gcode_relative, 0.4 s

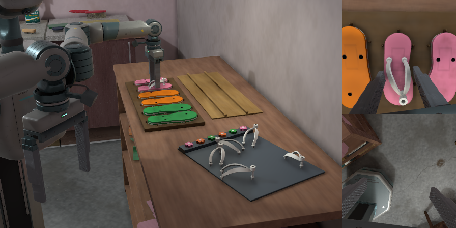R 474 -290 251, 0 0 -100, 0 -100 0, 128. L -1 844 46, 0 0 -100, -78 63 0, 58. Base. Camera 1112 -925 753, -47 80 -38, 87 49 -3

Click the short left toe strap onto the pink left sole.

T1 G91 G1 X0.0 Y-0.6 Z-0.2
T2 G91 G1 X-0.5 Y-0.4 Z12.1
